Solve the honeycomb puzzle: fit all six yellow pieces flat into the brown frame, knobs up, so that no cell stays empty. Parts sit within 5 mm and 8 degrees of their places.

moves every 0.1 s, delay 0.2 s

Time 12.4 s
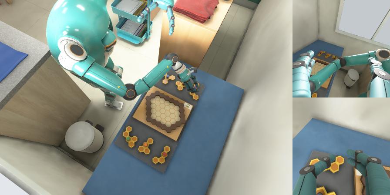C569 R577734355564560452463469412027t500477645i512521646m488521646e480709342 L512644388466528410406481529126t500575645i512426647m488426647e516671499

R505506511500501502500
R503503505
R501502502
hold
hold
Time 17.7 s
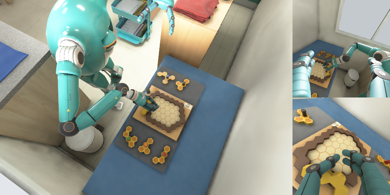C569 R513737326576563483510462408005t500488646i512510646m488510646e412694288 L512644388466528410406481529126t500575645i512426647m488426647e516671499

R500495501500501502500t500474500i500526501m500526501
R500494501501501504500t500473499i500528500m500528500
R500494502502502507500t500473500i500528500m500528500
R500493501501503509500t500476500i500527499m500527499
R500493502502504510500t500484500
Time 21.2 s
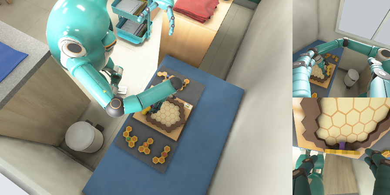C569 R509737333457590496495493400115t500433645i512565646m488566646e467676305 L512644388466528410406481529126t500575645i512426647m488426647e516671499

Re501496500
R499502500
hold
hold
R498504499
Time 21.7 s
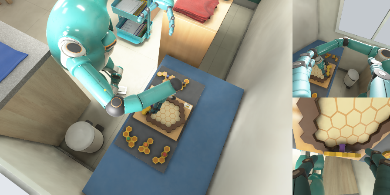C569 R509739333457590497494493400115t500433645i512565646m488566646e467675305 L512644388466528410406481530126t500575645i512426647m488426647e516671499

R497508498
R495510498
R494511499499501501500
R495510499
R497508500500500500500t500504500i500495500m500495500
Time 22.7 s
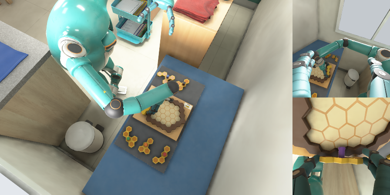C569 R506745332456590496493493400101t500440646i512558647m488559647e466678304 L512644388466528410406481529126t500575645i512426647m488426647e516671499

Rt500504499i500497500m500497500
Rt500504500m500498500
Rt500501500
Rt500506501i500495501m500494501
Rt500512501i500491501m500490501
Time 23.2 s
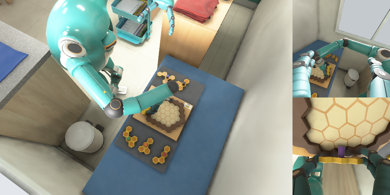C569 R506745332456590496493493400098t500441646i512555647m488557647e465678304 L512644388466528410406481529126t500575645i512426647m488426647e516671499

Rt500514501i500490501m500488501
Rt500514501i500491500m500485501
Rt500511500m500486500
Rt500508500i500500499m500488500
Rt500503500i500504499m500491500
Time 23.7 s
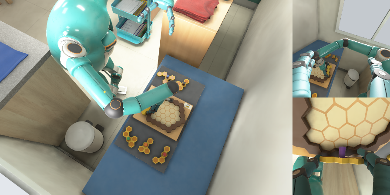C569 R506745332456590496493493400089t500444646i512545648m488557647e465678304 L512644388466528410406481530126t500575645i512426647m488426647e516671499

R500498500t500502500i500506500m500492501
R500495500t500502500i500505500m500493501
R500492500500500499500t500502500i500504500m500494501
R500489500500500498500
R500487500500499494500t500502501i500502500m500495501
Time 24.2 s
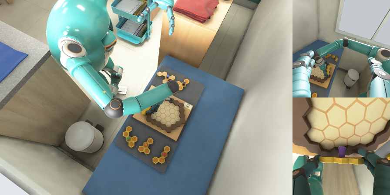C569 R506744332456590496493493400093t500442645i512549647m488557646e465677304 L512644388466528410406481529126t500575645i512426647m488426647e516671499

R500486500501498490500i500502500
R501486499501497486500t500502500m500496500
R504487498501497484500t500502500
R507489497501497483500
R510492496501497482500
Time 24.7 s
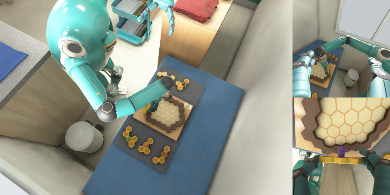C569 R507737332474596495496494400095t500441645i512552647m488556646e459672299 L512644388466528410406481530126t500575645i512426647m488426647e516671499

R512496496501497482500e479490488
R513498496501497482500
R513499495501497482500
R513499495502497481500
R513499495502497481500
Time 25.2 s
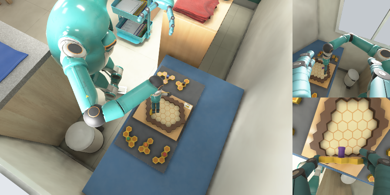C569 R515734329511599496501496400095t500441645i512552647m488556646e446667292 L512644388466528410406481530126t500575645i512426647m488426647e516671499

R514499495501496482500
R514500495501496482500
R513500495501497481500
R513500495501497481500
R513501495501497482500
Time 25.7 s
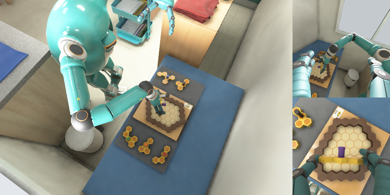C569 R522734327541591499505496400095t500441645i512552647m488556646e437666288 L512644388466528410406481530126t500575645i512426647m488426647e516671499

R513502495501497482500
R513503495501497482500
R510504495501497481500
R507506496501497481500
R504507498501497482500
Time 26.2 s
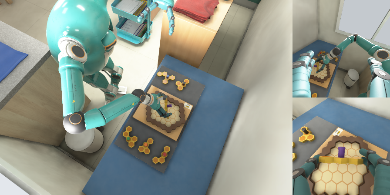C569 R530734324570571503510495401095t500441645i512552647m488556646e429668286 L512644388466528410406481529126t500575645i512426647m488426647e516671499

R502508499501497482500e479536499
R500508499501497483500e475545502
R499507497500498485500e474545505
R499504497500499490500e481534506
R499504499500500495500e488522504
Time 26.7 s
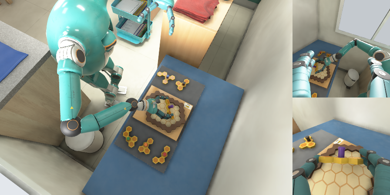C569 R532738323589545509514492401095t500441645i512552647m488556646e419684286 L512644388466528410406481529126t500575645i512426647m488426647e516671499

hold
R500500500
R500499500500500499500
hold
hold
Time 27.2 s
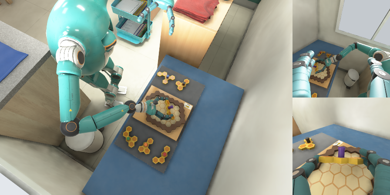C569 R532738323592539509514491401095t500441645i512552647m488556646e413694287 L512644388466528410406481530126t500575645i512426647m488426647e517671499

Rt500503501m500495501
R500503500t500507501i500497500m500492501
R500505500499500501500t500512501i500493500m500489501
R500506501t500515501i500491500m500486501e500507502
R501505501t500512501i500494500m500487501e498510503
R499505500t500510500m500487501e497508503
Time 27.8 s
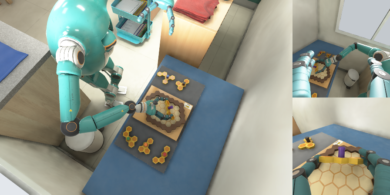C569 R532740323591539509514490401092t500443646i512548647m488556646e413696288 L512644388466528410406481529126t500575645i512426647m488426647e517671499

R498503499500500501500t500507500i500502500m500489501e495504501
R496503500t500505500i500503500m500490501
R496504500500500501500t500504501i500504500m500491501
R497504500500500501500t500503501i500504500m500492501e497502501
R497504499500500502500t500503500m500493500e497503501
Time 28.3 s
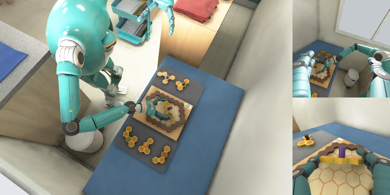C569 R531742323591540509514490401090t500444645i512545647m488557646e412698289 L512644388466528410406481529126t500575645i512426647m488426647e516671499

R497504499500500502500t500503500i500503500e497503501
R497504500e498502501
R498503500500500501500m500494501e499501500
R497505500499500502500m500495501e499500500
R497505500499500502500
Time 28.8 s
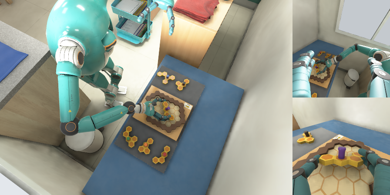C569 R529744323590543509514491401094t500442645i512549647m488556646e410700289 L512644388466528410406481529126t500575645i512426647m488426647e516671499

R498503500m500493501
R498506500500500502500t500506501i500498500m500490501
R499504500t500507501i500497500
R499504499500500501500t500508501
R499505500500500502500
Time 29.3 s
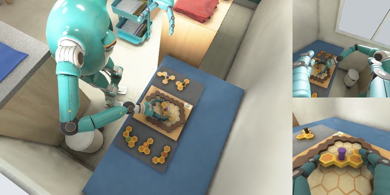C569 R528747323589546509515490402093t500442645i512550647m488556646e410700290 L512644388466528410406481529126t500575645i512426647m488426647e516671499

R499504500t500506501m500492501
Rt500505501i500501500
Rt500504500m500493500
Rt500503500i500502500m500493500
Ri500502500m500494500
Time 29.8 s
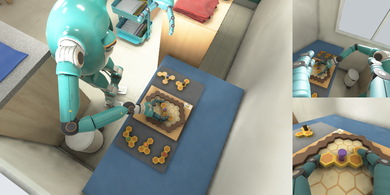C569 R527749323588547509515490402092t500443646i512547647m488556646e410699289 L512644388466528410406481529126t500575645i512426647m488426647e516671499

Rt500502501i500501500m500497501
Rt500501500i500499500m500501500
Rt500499500i500501500m500502500
Rt500497500i500502500m500503500
Rt500496500i500504500m500504500
Rt500495500i500511500m500506500
Rt500497500i500511500m500502500
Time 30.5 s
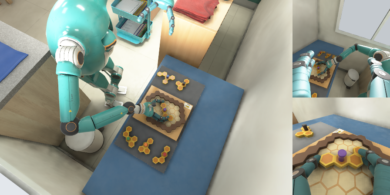C569 R527749323588547509515490402097t500440645i512550647m488559646e410699289 L512644388466528410406481529126t500575645i512426647m488426647e516671499

Rt500499500
hold
Rt500501500i500501499
hold
hold
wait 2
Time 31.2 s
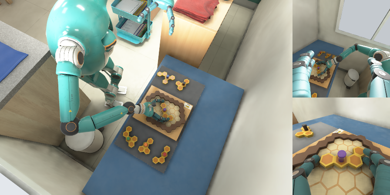C569 R527749323588547509515490402107t500437645i512561646m488562646e410699289 L512644388466528410406481529126t500575645i512426647m488426647e516671499

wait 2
R500499500
R500496500
R500493500
R500490500t500501500i500499500m500498500
R500490500t500509500i500490500m500490500
R500490500t500512500i500487500m500487500
R500492500i500487500m500487500
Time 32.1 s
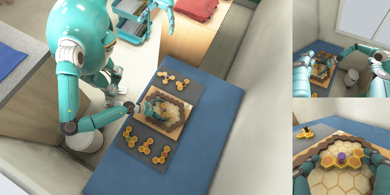C569 R527746323588547509515490402105t500438645i512560646m488561646e410696288 L512644388466528410406481530126t500575645i512426647m488426647e516671499

R500496500500502500500t500506500i500488500m500487500
R501499500500504501500t500504500i500488500m500487500
R501500501499506502500t500505500i500488500m500487500
R500500502499509503500t500508500i500488500m500488500
R500500502499511504500t500509500i500488500m500488500e509510503
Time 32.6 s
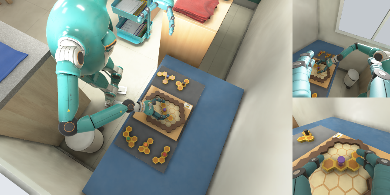C569 R527743323588548506512490401076t500450645i512543646m488542646e411696288 L512644388466528410406481530126t500575645i512426647m488426647e516671499

R501500501499513504500t500509500i500488500m500488500
R501500501498514504500t500512500i500489500m500490500
R501499502498515505500t500512500i500495500m500496500
R501500502498516505500t500512500i500496500m500497500
R501500502498517506500t500502500i500499500m500499500e526519514
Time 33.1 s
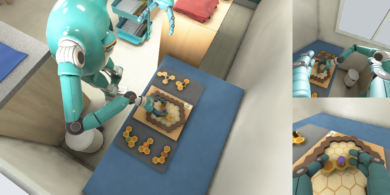C569 R527743323583554486491488401045t500462646i512525647m488525646e416703291 L512644388466528410406481530126t500575645i512426647m488426647e517671499

R501500502498518506500t500503499i500495499m500495499
R502500501498519506500t500504500i500499500m500499500e528528525
R501501501498519506500
R501501501498518506500t500504501
R502501502498518506500t500502499i500498500m500498500
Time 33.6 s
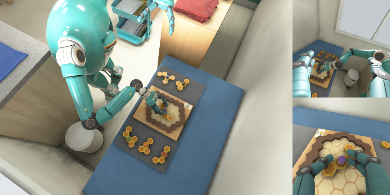C569 R528743323568561460462483409031t500473645i512520646m488521646e430715300 L512644388466528410406481529126t500575645i512426647m488426647e516671499

R501501502498517506500t500507498i500495499m500494499
R501500501498516505500t500501500i500501500m500501500
R501500501498514504500m500502501e520511525
R502500501498513504500e516514528
R505498503499510502500e511524540
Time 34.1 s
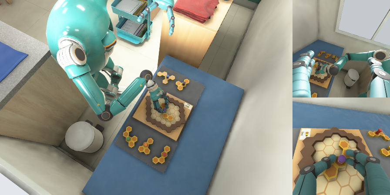C569 R528743323545565439437475427022t500479644i512518646m488518646e446722312 L512644388466528410406481529126t500575645i512426647m488426647e516671499

R504498502499509502500e502538559
R497503498499508503500e497534556
R496503498498505503500e498516532
R499501498498502501500e500504512
R500500499499501500500
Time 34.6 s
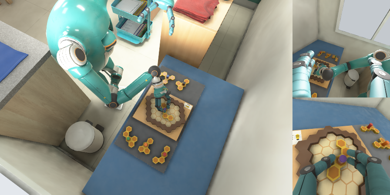C569 R528743324528567431425470440027t500477646i512521646m488521647e450736336 L512644388466528410406481530126t500575645i512426647m488426647e516671499

hold
hold
Rt500501500m500498500
R501500501t500509500i500491500m500490500
R502501502t500502499i500499500m500498499e500503507
Rt500506498i500495499m500495498e500503508
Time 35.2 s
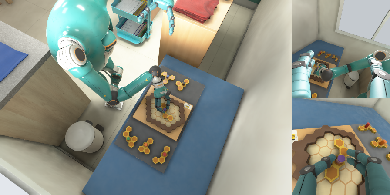C569 R528743323526566429425468443026t500478646i512521646m488521647e450737339 L512644388466528410406481529126t500575645i512426647m488426647e516671499

Rt500505500i500495500m500494500
Rt500503501i500496501m500496501
Rt500497501i500496501m500501501
Rt500501500i500499500m500498499
Rt500505498i500498498m500495498
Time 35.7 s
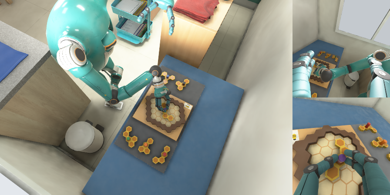C569 R529744324526566429425468443012t500485645i512514647m488514647e450738342 L512644388466528410406481530126t500575645i512426647m488426647e516671499

Rt500509497i500496498m500493498
Rt500506498i500497499
R500499500
R500494500t500506498i500497499m500493498
R500489500t500507497m500492497e503500505
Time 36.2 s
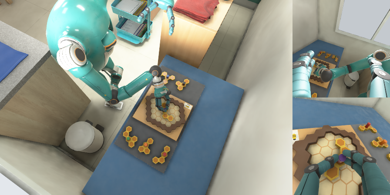C569 R529744324526566429425468443008t500486645i512511646m488513647e450738342 L512644388466528410406481529126t500575645i512426647m488426647e516671499

R499487500t500508497i500497499e504501511
R497488500m500491497e502503513
R487491500499501501500e495506513
R476497500499502502500e487511513
R468500499499503502500e480515520
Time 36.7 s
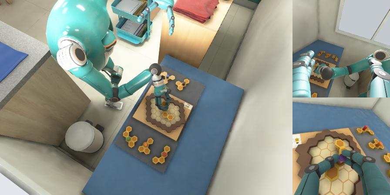C569 R527738324526566429424468443007t500487645i512510645m488513647e452738345 L512644388466528410406481529126t500575645i512426647m488426647e516671499

R464501499499504503500e477516525
R472499499t500508497i500497499m500490496e483511519
R484500499499502502500t500509497m500489496e490506510
Rt500508497i500498499m500490496
R499500501t500507497
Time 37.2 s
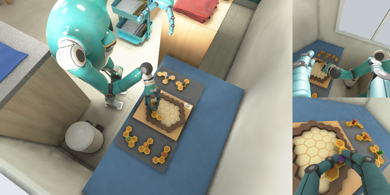C569 R512738324520566428423465446007t500487645i512509645m488513647e442745355 L512644388466528410406481530126t500575645i512426647m488426647e516671499

R500500501500500500500
hold
hold
R501502500497500499500
R502505502494499498500e491504506
R501506502494499498500e489505510
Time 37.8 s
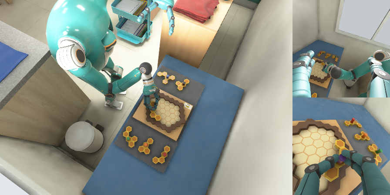C569 R511738324519566427423464447006t500487645i512509645m488513647e441746356 L512644388466528410406481530126t500575645i512426647m488426647e516671499

R500506502496499499500e491504509
R500505501498499499500e493503508
R500505500e495502509
R500504500e497502510
R500505500e497501510
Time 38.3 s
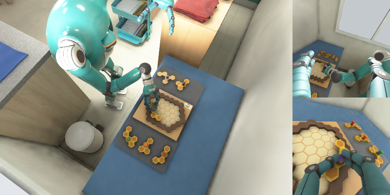C569 R511741325522559423423462449006t500487645i512509645m488513647e436748361 L512644388466528410406481529126t500575645i512426647m488426647e516671499

R500505500e497501510
R500505500i500499500e497501510
R500505500e497501509
R500504500e497500509
R500503500e498500507
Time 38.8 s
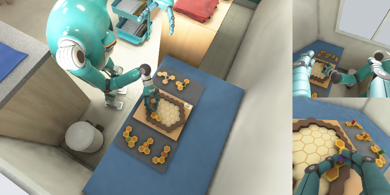C569 R511743325522559423423462449006t500487645i512509645m488513647e435749367 L512644388466528410406481529126t500575645i512426647m488426647e517671499

Re499500503
R500501500
Rt500508497m500489495
Rt500509496i500498499m500488495
Rt500504499i500499500m500494498
R500500500t500499500i500501500m500500501e500500507
Rt500498500i500502500m500502500e500499508
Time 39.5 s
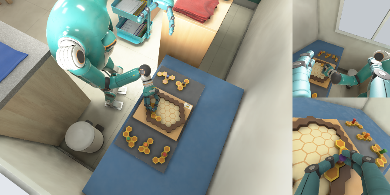C569 R512744324523559423423462449006t500487645i512509645m488512647e434749369 L512644388466528410406481529126t500575645i512426647m488426647e516671499

Rt500497500i500503500m500503500
Rt500496500i500504500m500504499
Rt500493500i500510501m500508500
Ri500511501m500506500
Ri500508501m500504500
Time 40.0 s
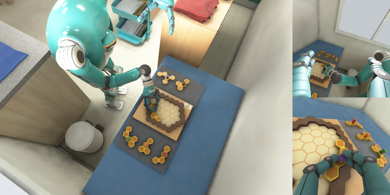C569 R512744324523559423423462449014t500483645i512512645m488516647e434748371 L512644388466528410406481529126t500575645i512426647m488426647e516671499

hold
R500497500
R500493500
R499489499e507498505
R498485497500501501500e509496512
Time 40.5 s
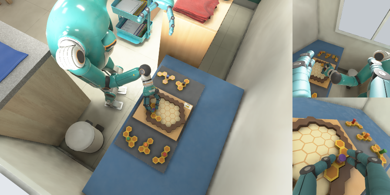C569 R511743324523559423423462449026t500478645i512522646m488522647e434748371 L512644388466528410406481530126t500575645i512426647m488426647e516671499

R491483489501504501500e509496509
R482483478503507500500e508496504
R474489468504510500500e507497505
R469494463504512500500e505498499
R466498461505513500500e504500493
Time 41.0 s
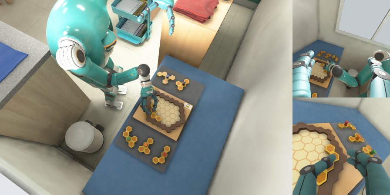C569 R504735315515563423419464455026t500478645i512522646m488522647e439746375 L512644388466528410406481529126t500575645i512426647m488426647e516671499

R466500459505514500500e508498496
R466503460505514500500e507498493
R467505460504513499500e508497492
R468507461504512499500e508498491
R469508464504512499500e507498488
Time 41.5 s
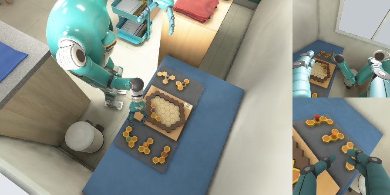C569 R484736294497570428409468473026t500478645i512522646m488522647e443745371 L512644388466528410406481529126t500575645i512426647m488426647e516671499

R476507472503509499500e507497492
R486506484502505499500e507497499
R494503493500503500500e504498502
hold
R500500500500500500500
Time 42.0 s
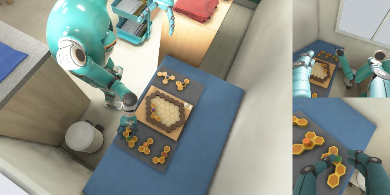C569 R473739282489574433405471484026t500478645i512522646m488522647e446744368 L512644388466528410406481529126t500575645i512426647m488426647e516671499

hold
hold
R501501500
R503504499
R504507499
R504510499
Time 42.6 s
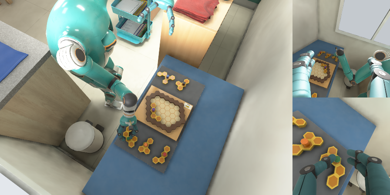C569 R473739281488574433405471485026t500478645i512522646m488522647e446744368 L512644388466528410406481529126t500575645i512426647m488426647e516671499

R503512499
R501513500m500499500
R500511500t500508501i500492501m500490500
R500508500t500510501i500489501m500489500
Rt500502499i500498499m500498499
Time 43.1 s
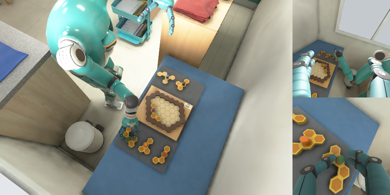C569 R475746281488574433405471485026t500478645i512522646m488521647e444745370 L512644388466528410406481529126t500575645i512426647m488426647e516671499

R500502500t500507497i500494498m500493498
Rt500509496i500494497m500492497
Rt500506498i500496499m500494498
Rt500504499
Rt500505499i500499500m500493498
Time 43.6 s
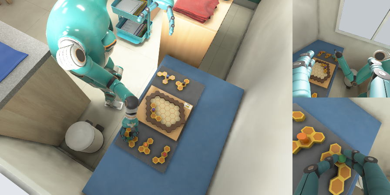C569 R475747281488574433405471485009t500487644i512512645m488514646e444745370 L512644388466528410406481530126t500575645i512426647m488426647e516671499

Rt500506498i500498500
Rt500507497i500497499m500492497
Rt500507497m500491497
Ri500497499
hold
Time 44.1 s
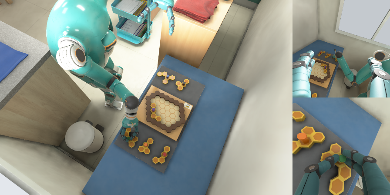C569 R475747281488574433405471485008t500487645i512511645m488514647e444745370 L512644388466528410406481529126t500575645i512426647m488426647e516671499

R500497500
R500492500
R501485501500499500500
R502479501500498500500
R505476503500494500500
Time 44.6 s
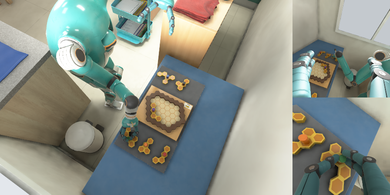C569 R475745281488574433406471484007t500487645i512510645m488513647e444745370 L512644388466528410406481529126t500575645i512426647m488426647e516671499

R509475507500488500500
R513479510500484501500
R514485510500483501500e499501496
R515491510500482500500
R515496510500481500500
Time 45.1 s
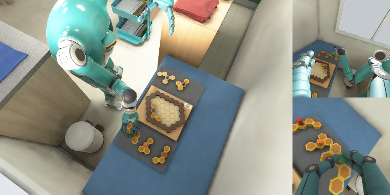C569 R481732285504573432412470463007t500487645i512510645m488513647e448743367 L512644388466528410406481530126t500575645i512426647m488426647e516671499

R515499511500481500500
R514500511500481500500
R514500511500481500500
R515501510500481500500
R515500510500481500500
